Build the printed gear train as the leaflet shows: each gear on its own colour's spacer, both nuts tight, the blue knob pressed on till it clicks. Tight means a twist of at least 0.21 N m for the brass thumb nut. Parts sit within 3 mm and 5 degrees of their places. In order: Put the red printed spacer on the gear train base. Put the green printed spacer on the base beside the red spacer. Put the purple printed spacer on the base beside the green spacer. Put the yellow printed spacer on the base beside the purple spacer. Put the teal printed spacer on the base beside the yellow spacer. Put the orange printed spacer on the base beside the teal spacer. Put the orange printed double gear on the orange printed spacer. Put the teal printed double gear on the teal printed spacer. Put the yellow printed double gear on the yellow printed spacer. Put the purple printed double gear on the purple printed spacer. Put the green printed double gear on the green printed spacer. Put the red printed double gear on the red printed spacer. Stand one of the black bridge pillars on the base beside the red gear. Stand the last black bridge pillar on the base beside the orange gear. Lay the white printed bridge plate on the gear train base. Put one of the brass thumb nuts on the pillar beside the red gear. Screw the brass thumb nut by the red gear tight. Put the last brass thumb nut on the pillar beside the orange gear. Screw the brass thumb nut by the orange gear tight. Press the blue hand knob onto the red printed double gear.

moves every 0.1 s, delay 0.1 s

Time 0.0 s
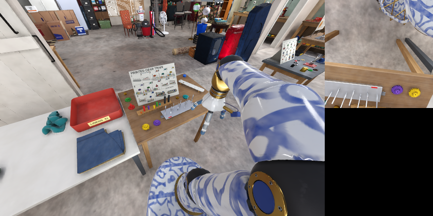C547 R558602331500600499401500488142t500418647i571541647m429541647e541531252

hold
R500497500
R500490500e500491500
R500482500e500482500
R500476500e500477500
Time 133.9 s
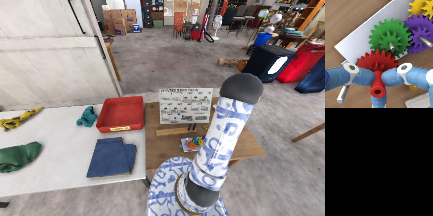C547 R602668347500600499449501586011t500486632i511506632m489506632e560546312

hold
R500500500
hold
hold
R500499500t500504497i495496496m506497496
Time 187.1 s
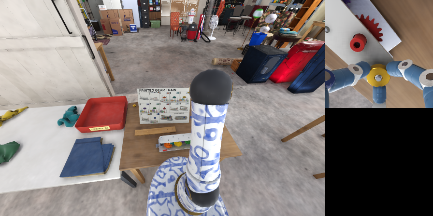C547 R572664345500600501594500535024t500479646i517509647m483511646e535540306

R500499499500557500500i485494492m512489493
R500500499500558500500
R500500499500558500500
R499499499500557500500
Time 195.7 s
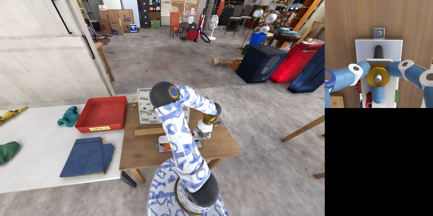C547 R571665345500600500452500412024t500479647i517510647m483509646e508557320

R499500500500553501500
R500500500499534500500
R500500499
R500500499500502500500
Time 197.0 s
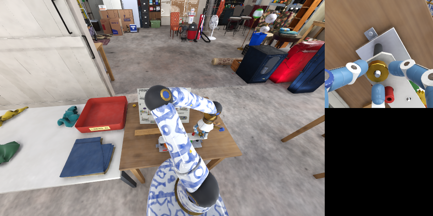C547 R571662345499600500423500436031t500475648i520512647m480510647e503562321

R501500501499444500500t500497499i504502500m497503500
R500499500500443499500
R500499499500443499500
R501500499500444500500
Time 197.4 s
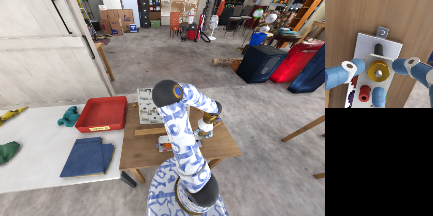C547 R571662345500600500496500400040t500472647i524514647m476514647e510554317

R501500500500444500500
R500499501500443500500
R500499500500443500500
R500500500500444499500
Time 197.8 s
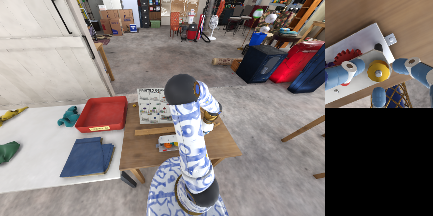C547 R571662345500600499572500431040t500472647i524514647m476514647e520546312

R501500500500444499500e517491491
R500499501499443500500
R500499501499443500500
R500500501500444500500
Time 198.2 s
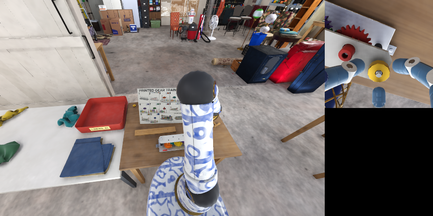C547 R571662345501600499600499508040t500472647i524514647m476514647e528542308

R500500500500444500500
R500500500500443500500
R500499500500443500500
R500499500500443500500
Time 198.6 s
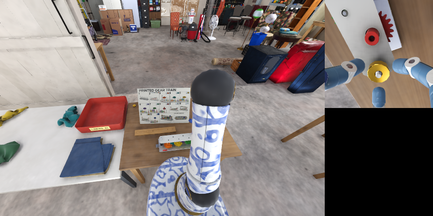C547 R571662345501600500561499579040t500472647i524514647m476514647e536539304

R499500500500444500500
R499500501499444500500
R500500500499443499500
R500500500500443499500e507499496
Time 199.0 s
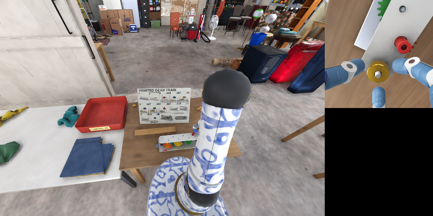C547 R571662345500600500482500598040t500472647i524514647m476514647e542537302

R499500500500443500500
R499499500500444500500
R500499500500443500500
R500500499500444500500
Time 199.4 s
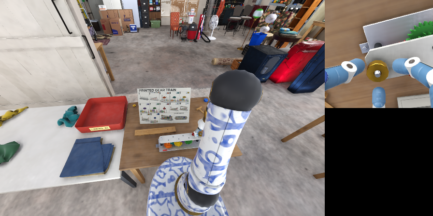C547 R571662345500600501414499552040t500472647i524514647m476514647e545537300

R500500499500444499500
R500500500500443499500
R500500500500447500500
R500504500499467500500
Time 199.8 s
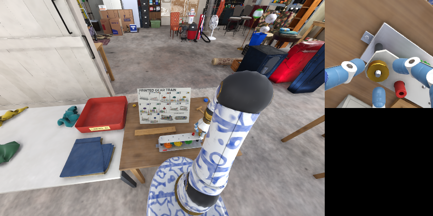C547 R571662345499600500404500471040t500472647i524514647m476514647e549536298

R500508499
hold
hold
hold
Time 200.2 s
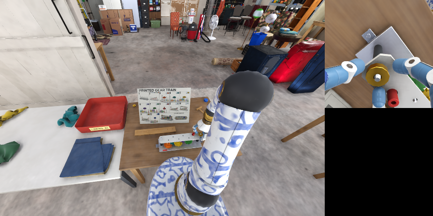C547 R571664345499600499412499453040t500472647i524514647m476514647e551537300

R500500500
Rt500503500i497498500m502499500
Rt500505500i495497500m504497500
Rt500505500i495497500
Rt500505500i495497500m504498500
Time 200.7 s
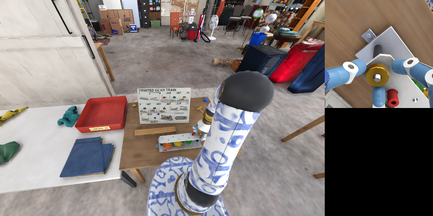C547 R571664345499600500411499453035t500474647i522513647m478513647e551537300

Rt500501500i495497500m505498500
R500500500i495497500m505498500
R500500500500503500500t500499500i499499500m505497500
R500500501500523500500t500506498i494497497m504497498
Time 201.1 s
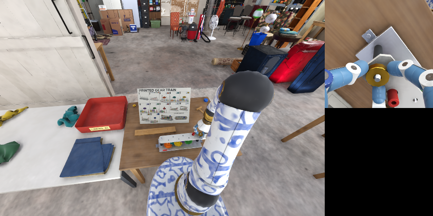C547 R571664345499600500411499454027t500476647i518510648m482510647e551537300

R501500501500544500500t500510496i489494494m509495495
R501500501500555500500t500512495i485493492m512492493e489501505
R501500501501557500500i484492492m513491493
R501500501501557500500
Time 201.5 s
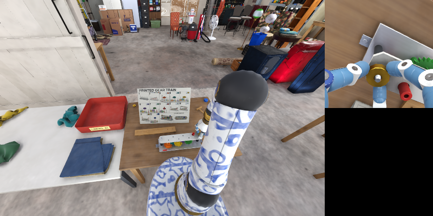C547 R571664345499600500400499506025t500478646i517509647m483511647e548537301

R501500500500556501500m512490493
R501500500500556501500i485492492
R501500500500557500500
R501500500500557500500e486502507
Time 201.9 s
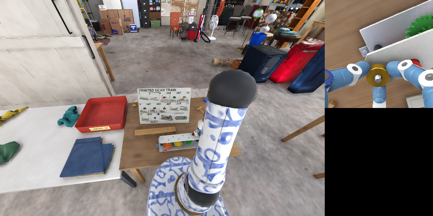C547 R571664345500600501446499584024t500479646i517509647m483511647e543538303

R502500499500557500500
R502500499500557500500
R501500499500556501500
R501500498500557501500
